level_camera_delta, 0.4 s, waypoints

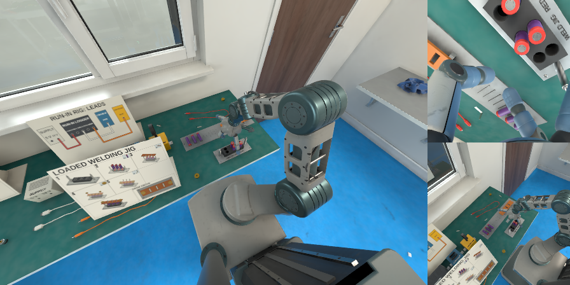R 76 662 477, -11 97 21, -89 0 -47, 22, tips 0 -20 157, 122 0 140, 0 21 157, -123 0 139. Base. Head -23 57. Camera 768, 0 84 54, 100 0 0

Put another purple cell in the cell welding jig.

R361519553477499486499t500500500i502500498m500500500r499500499 E500500
